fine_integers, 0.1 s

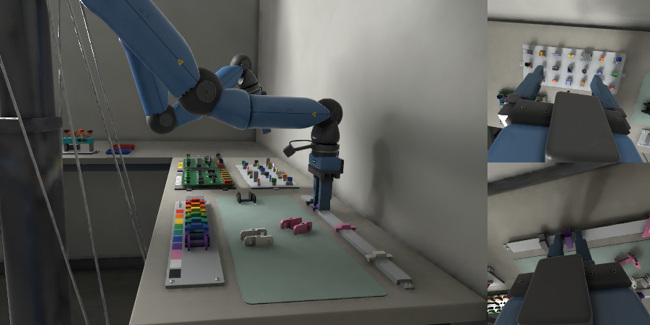R 603 -25 21, 0 0 -100, 11 -99 0, 27. L 492 391 182, 39 16 -91, 3 -99 -16, 94. Base. Camera 368 -916 278, 4 98 -17, 100 -4 2
60336,-2506,2093,31355,1654,-11,2650,49217,39086,18175,-29141,2,-5905,9400,0,0,0

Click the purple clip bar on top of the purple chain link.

60336,-2499,2052,31362,1650,24,0,49183,39070,18193,-29139,2,-5909,9400,9,10,2
